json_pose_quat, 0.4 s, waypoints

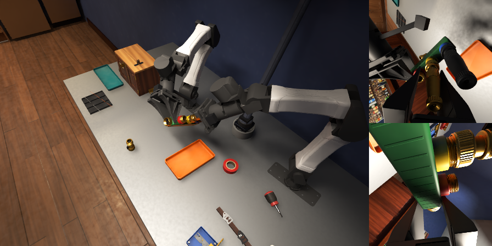R 316 -129 198, 70 65 -30, -34 67 66, 36. L 223 -77 214, 34 -66 -67, -11 68 -72, 37. Camera 650 305 807, -45 -49 -75, -74 67 0
{"right": {"position": [0.316, -0.129, 0.198], "rotation": [0.428, 0.006, 0.807, 0.407], "gripper": 0.036}, "left": {"position": [0.223, -0.077, 0.214], "rotation": [0.137, -0.120, 0.906, -0.382], "gripper": 0.037}}

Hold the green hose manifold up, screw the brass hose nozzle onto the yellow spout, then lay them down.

{"right": {"position": [0.317, -0.130, 0.199], "rotation": [0.427, 0.006, 0.808, 0.406], "gripper": 0.026}, "left": {"position": [0.221, -0.075, 0.211], "rotation": [0.074, -0.256, 0.878, -0.397], "gripper": 0.023}}
